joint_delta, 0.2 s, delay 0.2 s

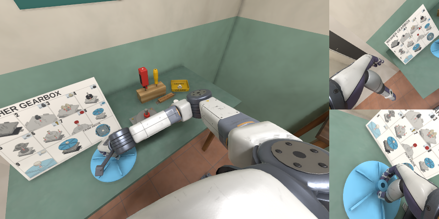R joints 64 21 -94 113 30 -68 62, 431 69 25, 0 0 -100, 78 62 0, 32, tips 15 21 124, 24 68 126, 6 68 125, -10 43 56, -22 42 51. L joints -50 76 100 122 96 -101 18, 329 464 387, 0 0 -100, -100 0 0, 96, tips 15 12 123, 21 -106 124, 4 -106 125, -13 -107 122, -28 -104 102. Torso joints 685. Base. Head -28 48. Camera 119 -37 595, 59 -31 -74, -47 -88 0

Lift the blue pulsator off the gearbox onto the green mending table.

R516507512516524492489525t500490500i500514500m500513500r500498506l500498505 B500500500 E501500
